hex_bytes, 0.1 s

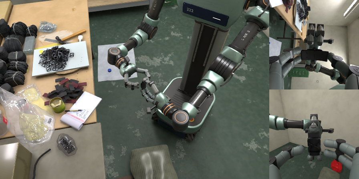R 14 762 609, 62 2 -78, -78 -3 -62, 38, tips 0 -28 129, 12 27 131, -12 27 130. L 23 762 597, -59 1 80, 1 -100 2, 57, tips 0 38 145, 12 -36 147, -12 -36 147. Camera 985, -3 80 60, 100 3 0

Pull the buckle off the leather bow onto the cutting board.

8007FC806800800800B29800800800800800800800800800800800800800800800AA9800800800800800800800800800
